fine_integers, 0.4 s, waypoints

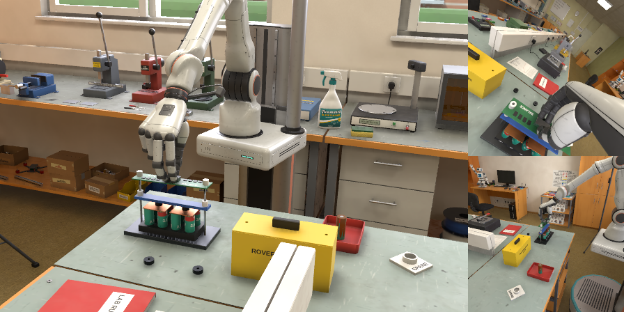R 622 124 180, 3 2 -100, 97 23 3, 13, tips 21 48 176, 34 82 178, 9 83 178, -14 60 79, -31 60 72. Base. Camera 1650 927 686, -81 -48 -33, -52 85 2
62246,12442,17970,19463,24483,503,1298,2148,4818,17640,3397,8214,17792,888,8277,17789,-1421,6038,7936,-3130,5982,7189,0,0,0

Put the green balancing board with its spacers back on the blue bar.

62282,12471,17680,19562,24448,545,0,2253,6183,17254,3271,7454,17514,862,7592,17495,-1465,6040,7920,-3052,5932,7250,-2,-10,-3
